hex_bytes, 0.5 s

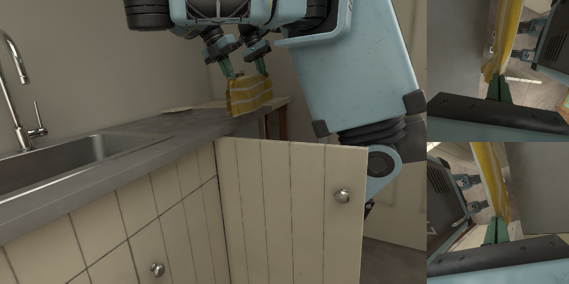R 211 -5 982, 17 95 -26, -76 29 58, 2. L 60 -3 778, 31 95 -5, 77 -28 -57, 2. Base. Camera 1064, -3 26 96, 99 12 0

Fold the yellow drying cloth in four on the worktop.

8077AE82C8257FB809FEA7F78588267F280C7FDFF4800800800
